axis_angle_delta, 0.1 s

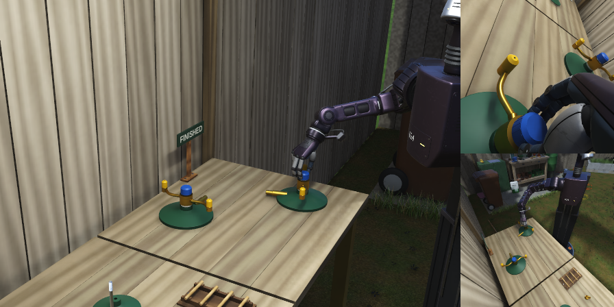R 293 -386 96, -1 0 -100, 86 52 -1, 27, tips 10 21 104, 20 61 105, 5 60 105, -8 33 53, -18 33 48. Base. Camera 780 1234 849, -14 -91 -38, -99 13 3

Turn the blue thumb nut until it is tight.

position: 0.0 0.2 0.1; rotation: 0.00 0.00 -1.00 30.5; gripper: 1.2; thumb: 0.4 1.3 -0.3; index: -0.1 -0.8 -0.2; middle: 0.0 -0.7 -0.2; ring: 0.0 0.0 -0.1; little: 0.1 0.1 -0.2
base: 0.0 0.0 0.0
